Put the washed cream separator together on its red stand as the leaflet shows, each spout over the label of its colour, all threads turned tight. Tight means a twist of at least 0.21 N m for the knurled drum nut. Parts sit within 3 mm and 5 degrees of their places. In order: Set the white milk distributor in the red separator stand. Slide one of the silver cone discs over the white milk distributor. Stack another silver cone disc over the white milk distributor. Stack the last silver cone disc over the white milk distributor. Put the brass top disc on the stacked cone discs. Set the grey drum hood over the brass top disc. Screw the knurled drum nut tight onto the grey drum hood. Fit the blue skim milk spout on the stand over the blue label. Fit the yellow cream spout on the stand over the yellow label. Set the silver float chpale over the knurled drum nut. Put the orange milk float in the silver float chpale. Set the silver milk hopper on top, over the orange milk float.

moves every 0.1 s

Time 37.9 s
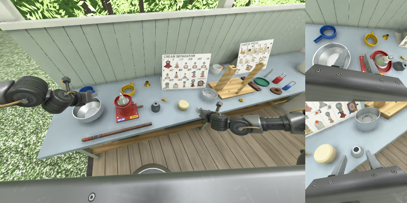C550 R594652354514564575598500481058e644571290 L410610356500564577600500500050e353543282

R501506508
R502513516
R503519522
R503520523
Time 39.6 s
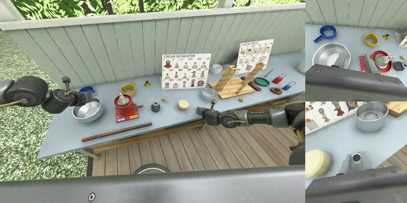C550 R596663367515564575598500481029e638576297 L410610356500564577600500500050e353543282

R498488500
R495477500500499500500
R483468499500494500500
R469463499500489500500
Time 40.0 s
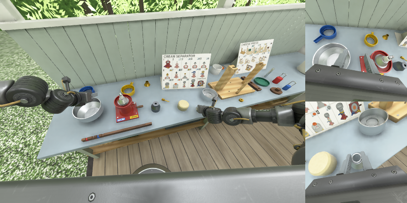C550 R593654367512564576599500485029e640572295 L410610356500564577600500500050e353543282

R458463498500486500500
R453466499500484500500e495483512
R451468498500483500500
R450468498500483500500
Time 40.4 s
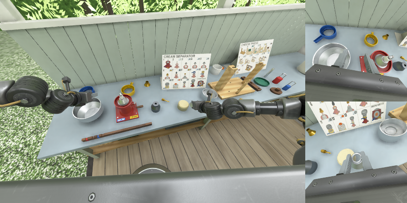C550 R575640366496564577600499506029e639565299 L410610356500564577600500500050e353543282

R449468497499483500500
R450468498499483500500
R451468497500483500500e481476523
R450468497500483500500
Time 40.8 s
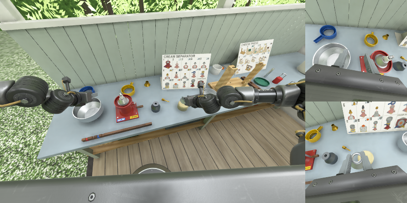C550 R554627365477564573595499530029e633557308 L410610356500564577600500500050e353543282

R451468497500483500500
R450468497500483500500
R451469496500484500500
R453469496499484500500
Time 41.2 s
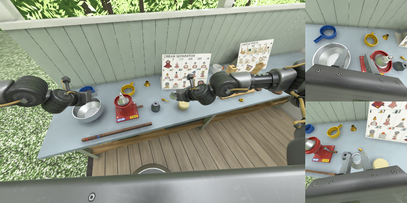C550 R533613364461564566585499552029e623547317 L410610356500564577600500500050e353543282

R461474497499486500500e479478514
R471481498500490500500e484482509
R485490498
R496496499500498501500
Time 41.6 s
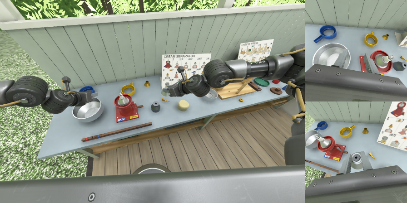C550 R521605363452564559577499564029e616540322 L411610356500564577600500500050e353543282

hold
hold
B500500501
B500500509
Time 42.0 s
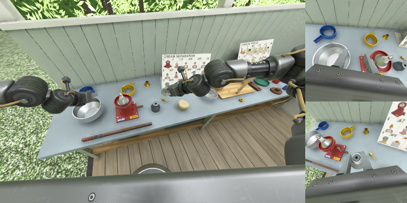C550 R521605363451564559576500564029e616541321 L410610356500564577600500500050e352543282

B500500523
R498500500 L499500499500499500500 B500500541
B500500554
L497500499 B500500565
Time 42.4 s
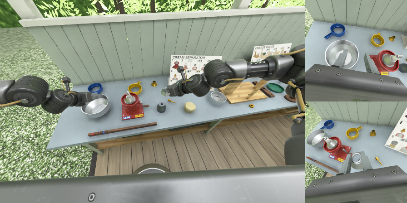C550 R520605363450564559576500565029e616541321 L410610356499564577600500501050e353543282

B500500571
R499500499 B500500571
B500500568
B500500561
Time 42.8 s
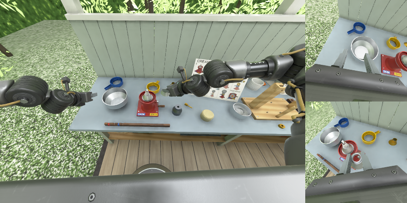C550 R520605363451564559576500564029e616541322 L410610356499564577600500501050e353543282

B500500548
B500500534
R502499500 L502500500 B500500517
R503499500 L503500501
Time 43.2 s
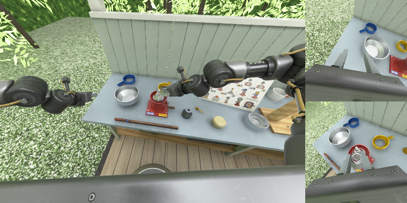C550 R521605363451564559577500564029e616541322 L410610356500564577600500501050e353543282

R503500500
hold
hold
hold
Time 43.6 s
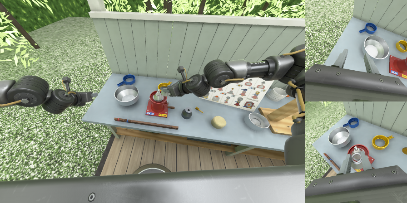C550 R521605363451564559576500564029e616541321 L410610356499564577600500501050e353543282

hold
hold
L501499500
hold
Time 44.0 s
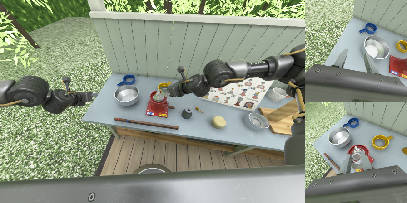C550 R521605363451564559576500564029e616541321 L410610356499564577600500501050e353543283

hold
R493500507
R485501516
R478503525500499500500
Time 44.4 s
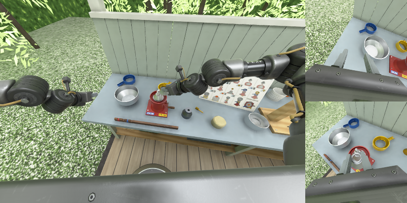C550 R518606366451564559576500564029e613541323 L410610356499564577600500501050e353543283

R475505528
R481513520
R490521510
R498527502
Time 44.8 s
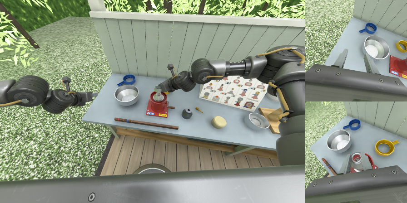C551 R511611374450564558576500565029e606546327 L411610356499564577600500501050e353543283

R501527500e500520501
R501525500e499517500
R500521500
R500517499
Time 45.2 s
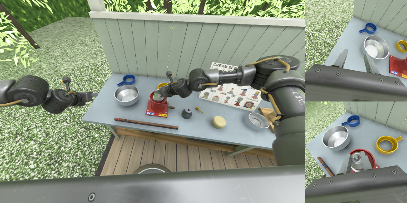C550 R510621375450564558576500565029e605554328 L410610356499564577600500501050e353543283

R501512500
R501506500
hold
R500500499
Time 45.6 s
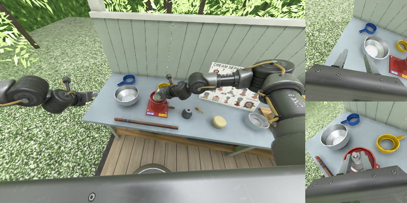C550 R510624375450564558576500565029e605556327 L410610356499564577600500501050e353543283

hold
R500500500500500500529
R500500500
hold
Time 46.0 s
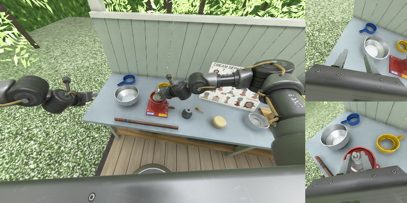C550 R511625375450564558576500565033e605556327 L410610356499564577600500501050e353543283

hold
hold
hold
R501498499
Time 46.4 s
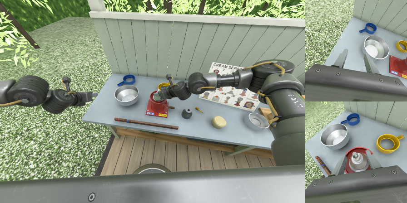C550 R510625374450564558576500565058e605556327 L410610356499564577600500501050e353543283

R505491494
R512483490
R524480491500503500500
R535484498501507501500
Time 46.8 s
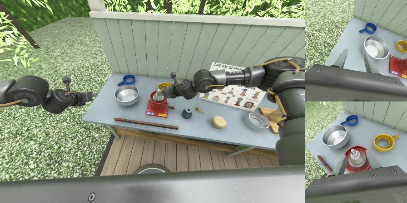C550 R518618371452564560578500563058e611552325 L411610356499564577600500501050e353543283

R541500513501511501500e524499486
R542517527501514501500e516510489
R541525535501515501500
R541527537501516501500
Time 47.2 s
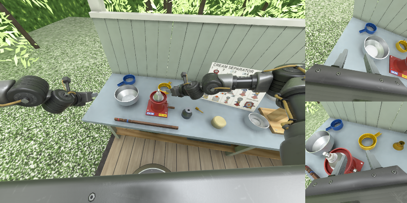C550 R534625382463562569588500547058e619555320 L410610356499564577600500501050e353543282

R541526535502516500500
R542526535502516500500
R541525534502515500500
R541525534502515500500e496515500
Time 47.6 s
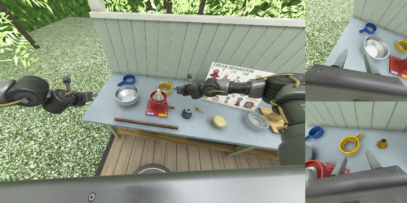C550 R552635397479560577597500526058e620563318 L410610356499564577600500501050e353543283

R541526535502516500500e493514502
R541526535502516500500e489516504
R541525534502516500500
R539524532502515500500
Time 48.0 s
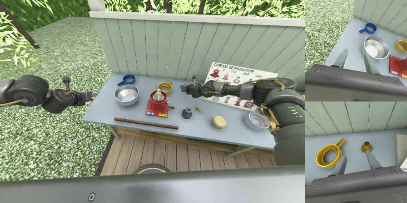C550 R569646411497559581600500504058e616570319 L410610356499564577600500501050e353543283

R532520526502512500500
R524515520501509500500
R513507511501505500500
hold
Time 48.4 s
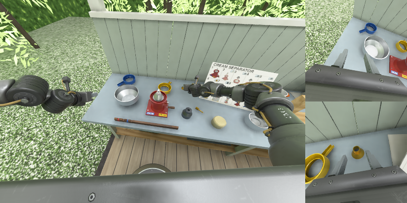C551 R578651418506557582600500493058e611575321 L410610356499564577600500501050e353543283

hold
hold
R500504505
R500509511
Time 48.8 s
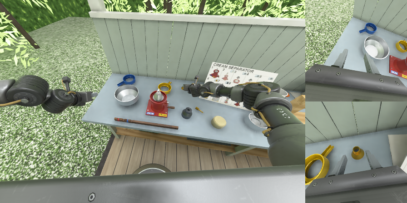C550 R578652420506557582600500493058e610576321 L410610356499564577600500501050e353543283

R500515517
R501517521
R501516520499501500500
R501513517
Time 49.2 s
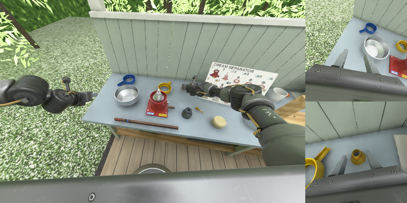C550 R578659427506558581600500492058e600581324 L410610356499564577600500501050e353543283

R501511514500500500500
R501508512
R500505507
hold
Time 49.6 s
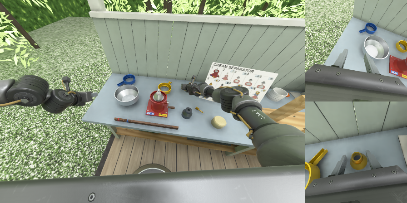C550 R578662432506558581600500493058e592586325 L410610356499564577600500501050e353543283

hold
hold
R501499500500500500460
R501499500500500500460
R500500500500500500460
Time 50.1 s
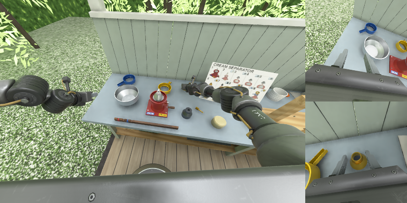C550 R578662432506558581600500493048e592586325 L410610356499564577600500501050e353543283

R500500500500500500460
R500500500500500500467
hold
R500498500
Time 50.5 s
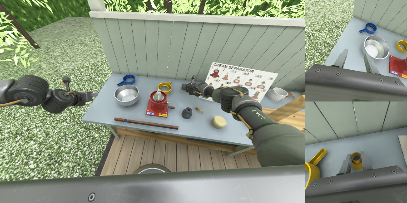C550 R578662432506558581600500493028e592586325 L410610356499564577600500501050e353543283

R499488499
R497476496500499500500
R488467486500495500500
R480464474500491500500
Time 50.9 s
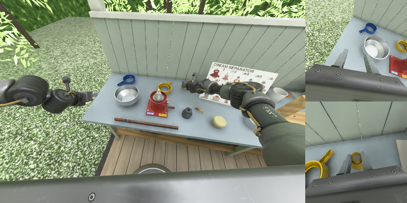C551 R575652428503558582600500497028e600579325 L410610356499564577600500501050e353543282

R472465465500489500500e538468492
R468469462500488501500e532472491
R466472461500487501500e526478491
R467473460500486500500e523480491
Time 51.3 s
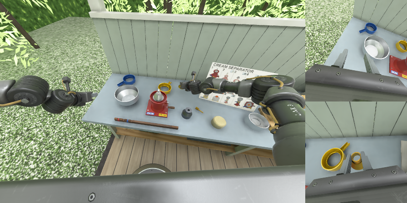C550 R562639412489557581599500514028e614568321 L410610356499564577600500501050e353543283

R466472460500486500500
R466472460500486500500
R466472460500487500500
R466472459500486500500
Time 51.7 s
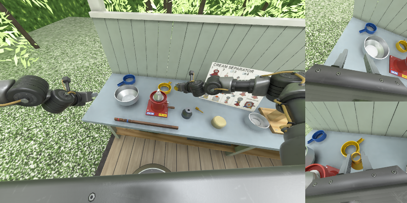C550 R548627396474557578595500532028e621560318 L410610356499564577600500501050e353543283

R467473460499486500500
R466472459499486501500e505483497
R466472459500487501500e502481500
R466472459500487500500
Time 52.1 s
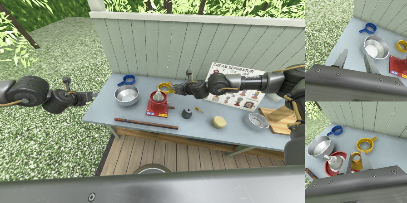C550 R535616379459557571587500549028e624553316 L410610356499564577600500501050e353543283

R466472459500486500500
R468473461500487500500
R474478467500489500500
R481484476499492500500
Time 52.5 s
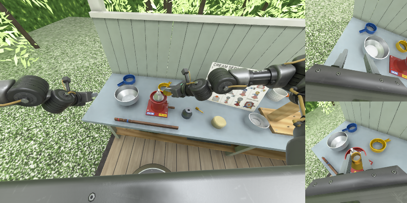C550 R523606364448557564578500563028e622546318 L410610356499564577600500501050e353543283

R489491487
hold
R499500499
hold
R499500501
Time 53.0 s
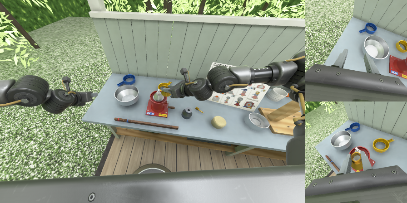C550 R521604362447557562576500565028e621544319 L410610356499564577600500501050e353543283

R493501507
R486502515500499500500
R478503524e477500515
R475505529e472501518
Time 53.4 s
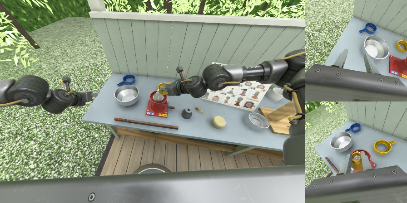C550 R516605368446558562576500566028e615544322 L410610356499564577600500501050e353543283

R480512522
R489519513
R497524505
R500525501
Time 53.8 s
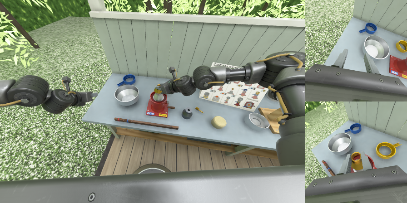C550 R510612375446558562576500565028e609550326 L411610356499564577600500501050e353543283

R501522499
R500519499
R500515500500500499500
R500511500
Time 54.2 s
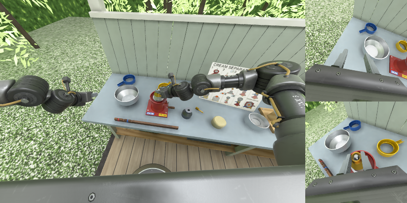C550 R510620375446558562576500565028e609557326 L410610356499564577600500501050e353543283

R500506499
hold
hold
R500501500500500500540
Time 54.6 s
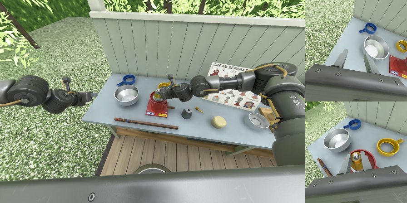C550 R510622374447558562576500565028e608558326 L410610356499564577600500501050e353543283

R500501500500500500540
R501501500500500500540
R500500500500500500538
hold
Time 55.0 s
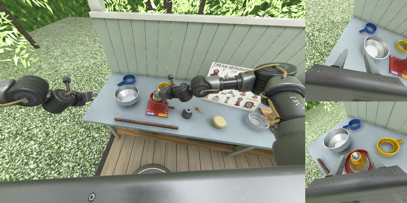C550 R510622374447558562576500565074e608558326 L410610356499564577600500501050e353543283

hold
hold
hold
R503496497
R507488492e508489497
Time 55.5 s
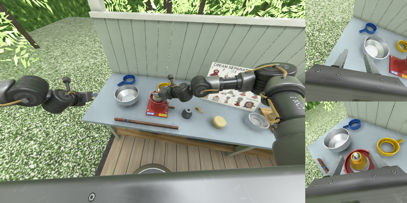C550 R511622374447558562576500565076e609558326 L410610356499564577600500501050e353543283

R515481485e517482493
R525478479499501500500
R534487477499503499500
R541504479498505498500
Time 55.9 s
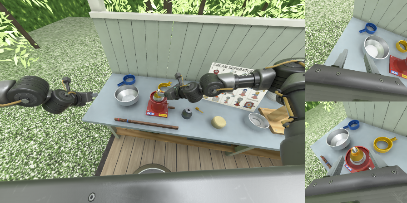C550 R520615367448558562577500564076e618551321 L410610356499564577600500501050e353543283

R545520481497506498500
R546526483496506498500
R546528483496506497500e530513472
R545527483497506497500e529511471
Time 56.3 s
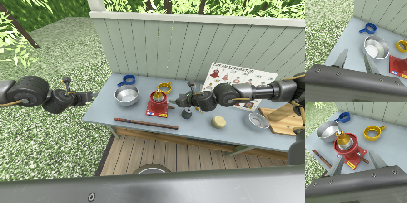C550 R539624359456563563582500557076e631556309 L410610356499564577600500501050e353543282

R545527484497506498500e527510469
R546527484497507498500e527512466
R545527483496507498500
R544526483496506498500
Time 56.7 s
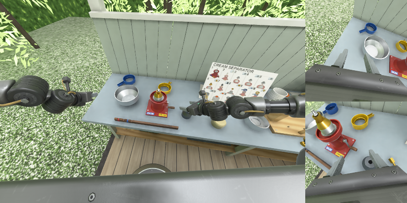C550 R557635352464567564587500549076e642561296 L410610356499564577600500501050e353543283

R539523485497505498500
R530518489498504498500
R519511493499503499500
hold
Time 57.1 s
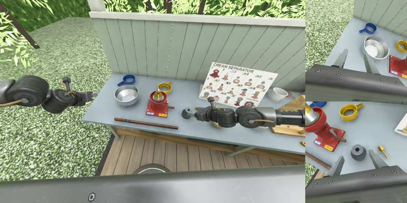C550 R570642347469570564590500544076e648563286 L410610356499564577600500501050e353543283

R502502499
hold
hold
R496506507
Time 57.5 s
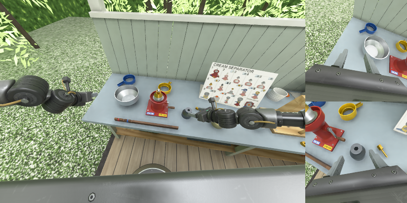C550 R571643347469570564590500544076e649563285 L410610356499564577600500501050e353543283

R493513514499500500500
R491518519
R491519519e485508521
R492519517
